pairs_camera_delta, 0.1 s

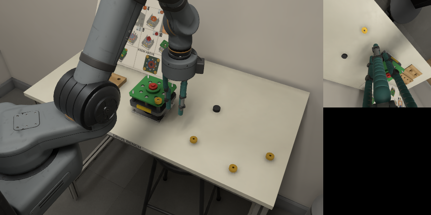R 49 -6 964, 0 73 69, -59 55 -58, 38. Base. Camera 781, 0 -73 -69

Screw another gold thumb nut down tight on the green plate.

position x=+20 y=+21 z=-2 rotation rx=+0.0 ry=-18.5 rz=-17.5
